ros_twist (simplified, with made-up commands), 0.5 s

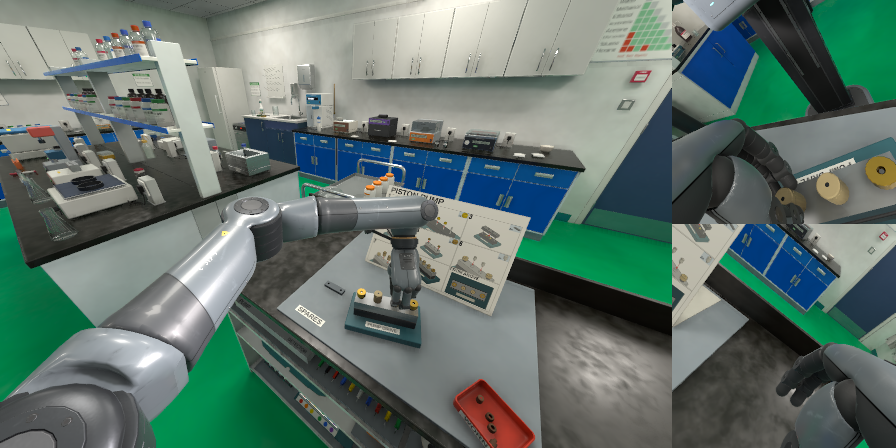R 489 -414 222, 0 1 -100, 97 -22 0, 56, tips 17 11 124, 27 83 125, 6 83 124, -16 83 121. L 561 55 115, 9 2 -100, 91 41 9, 13, tips 17 -31 124, 25 -60 124, 6 -61 125, -13 -42 57. Base. Camera 133 37 582, 78 34 -52, 40 -92 0

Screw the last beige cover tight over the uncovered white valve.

right_twist: {linear: {x: 0.000, y: 0.000, z: 0.000}, angular: {x: 0.00, y: 0.00, z: 0.00}}
right_gripper: {position: 0.056}
right_thumb: {thumb_x: 0.000, thumb_y: 0.000, thumb_z: 0.000}
right_index: {index_x: 0.000, index_y: 0.000, index_z: 0.000}
right_middle: {middle_x: 0.000, middle_y: 0.000, middle_z: 0.000}
right_ring: {ring_x: 0.000, ring_y: 0.000, ring_z: 0.000}
left_twist: {linear: {x: 0.001, y: 0.001, z: -0.001}, angular: {x: 0.00, y: 0.00, z: -1.34}}
left_gripper: {position: 0.015}
left_thumb: {thumb_x: -0.002, thumb_y: 0.039, thumb_z: 0.012}
left_index: {index_x: 0.002, index_y: -0.017, index_z: 0.005}
left_middle: {middle_x: 0.000, middle_y: -0.018, middle_z: 0.007}
left_ring: {ring_x: -0.001, ring_y: 0.000, ring_z: -0.001}
cmd_vel: {linear: {x: 0.000, y: 0.000}, angular: {z: 0.000}}
